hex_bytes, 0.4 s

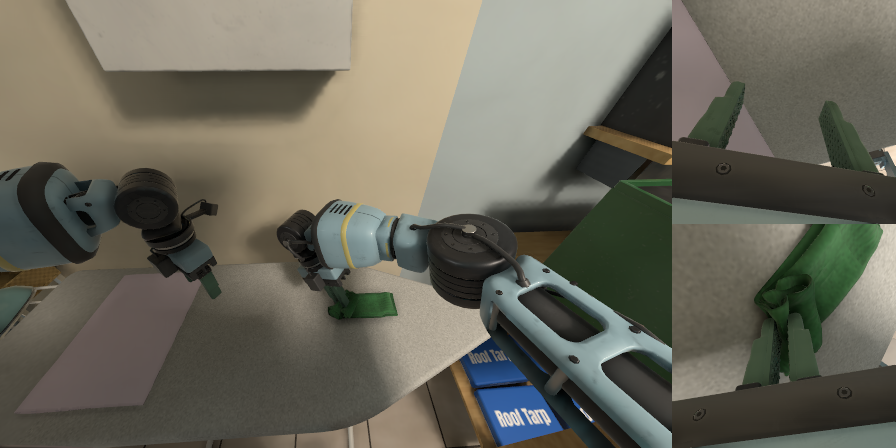R 13 495 297, 44 86 -26, 74 -51 -43, 9. L -274 391 274, 0 100 0, 85 0 -52, 66. Base. Head 2 40. Camera 1393, 0 65 76, 100 0 0

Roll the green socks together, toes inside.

80781F7F87DB805800F6A80080080080080080066B800800800800800
